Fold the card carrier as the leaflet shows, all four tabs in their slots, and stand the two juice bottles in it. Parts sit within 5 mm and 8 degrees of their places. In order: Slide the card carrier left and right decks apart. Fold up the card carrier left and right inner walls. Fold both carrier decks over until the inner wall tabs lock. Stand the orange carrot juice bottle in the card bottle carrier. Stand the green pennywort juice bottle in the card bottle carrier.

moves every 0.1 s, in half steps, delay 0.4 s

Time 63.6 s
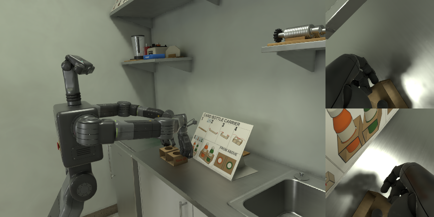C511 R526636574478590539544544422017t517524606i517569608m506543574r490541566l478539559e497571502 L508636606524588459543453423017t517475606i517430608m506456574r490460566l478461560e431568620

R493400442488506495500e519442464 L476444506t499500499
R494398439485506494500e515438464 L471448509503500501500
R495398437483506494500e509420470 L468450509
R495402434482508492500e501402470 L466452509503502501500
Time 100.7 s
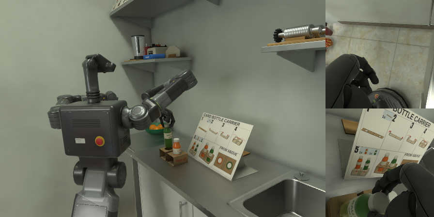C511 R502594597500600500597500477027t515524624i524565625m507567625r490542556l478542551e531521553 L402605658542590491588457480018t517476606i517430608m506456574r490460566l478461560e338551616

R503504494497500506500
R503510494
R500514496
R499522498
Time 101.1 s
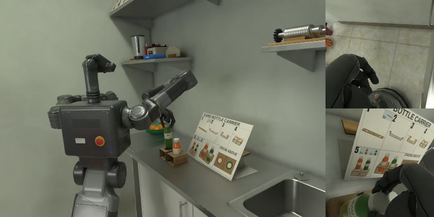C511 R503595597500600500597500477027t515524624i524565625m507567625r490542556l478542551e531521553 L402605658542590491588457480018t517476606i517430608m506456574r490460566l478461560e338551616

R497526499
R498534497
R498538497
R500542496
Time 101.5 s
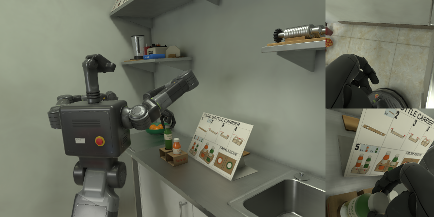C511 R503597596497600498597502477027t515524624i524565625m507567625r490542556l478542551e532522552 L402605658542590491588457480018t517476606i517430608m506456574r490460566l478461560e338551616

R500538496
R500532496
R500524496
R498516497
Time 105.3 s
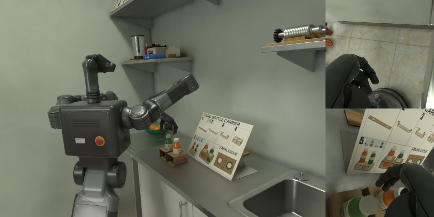C511 R503603596497600498597502477060t515510624i523584626m507584625r490541566l479539560e533526554 L402605658542590491588457480018t517476606i517430608m506456574r490460566l478461560e338551616

R458422448501500497500e462426457
R458442448e470448466
R464460456
R473474467
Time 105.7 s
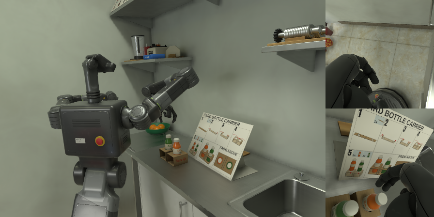C511 R502584593498600499597502477060t515510624i523584626m506584625r490541566l478539560e531516546 L402605658542590491588457480018t517476606i517430608m506456574r490460566l478461560e338551616

R484484479500500500500
hold
hold
hold
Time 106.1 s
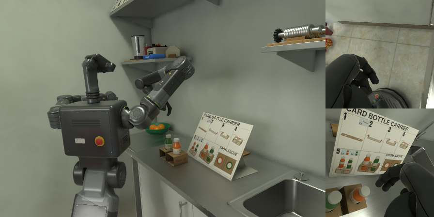C511 R495572585499600500597501477060t515510624i523584626m506584625r490541566l478539560e526505539 L401605658542590491588457480018t517476606i517430608m506456574r490460566l478461560e338551616

hold
hold
R498500497
hold
hold
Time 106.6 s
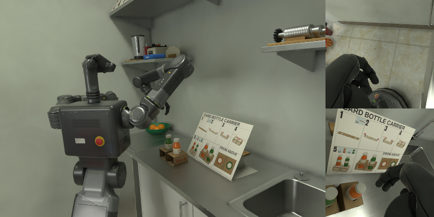C511 R493570581500600500597500477060t515510624i523584626m506584625r490541566l478539560e525503538 L402605658542590491588457480018t517476606i517430608m506456574r490460566l478461560e338551616

hold
hold
hold
hold
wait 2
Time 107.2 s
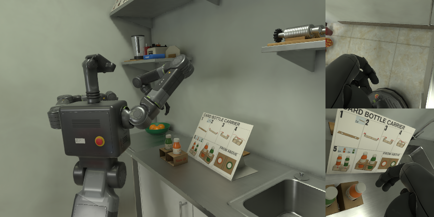C511 R492570581500600500597500477060t515510624i523584626m506584625r490541566l478539560e525504538 L402605658542590491588457480018t517476606i517430608m506456574r490460566l478461560e338551616

hold
hold
hold
hold
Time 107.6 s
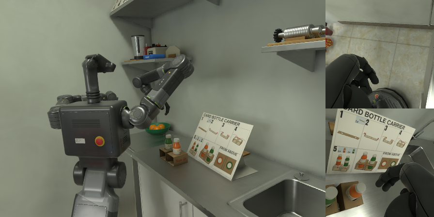C511 R492570581500600500597500477060t515510624i523584626m506584625r490541566l478539560e525504538 L402605658542590491588457480018t517476606i517430608m506456574r490460566l478461560e338551616

done
